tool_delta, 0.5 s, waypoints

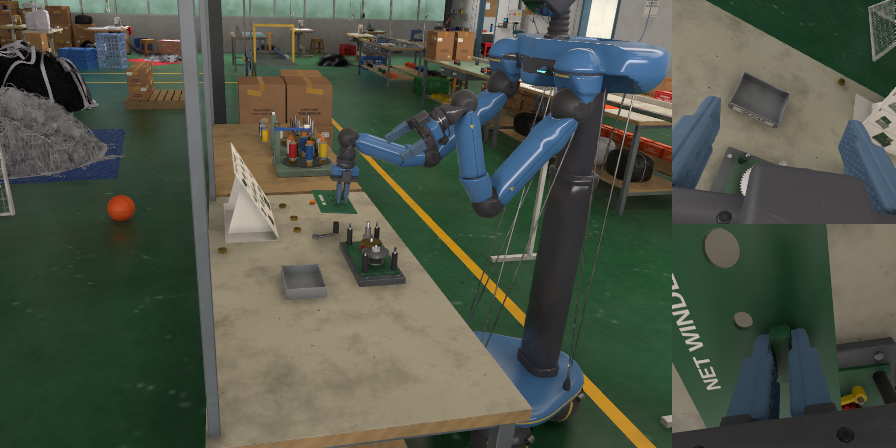R 38 670 1916, -8 100 -2, 98 8 17, 14. L 184 382 1556, -83 54 -16, -34 -25 91, 94. Base. Camera 1621, 1 37 93, 100 -3 0

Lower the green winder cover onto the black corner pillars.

R320530468499499498486 L500501499500500500500 B500500500
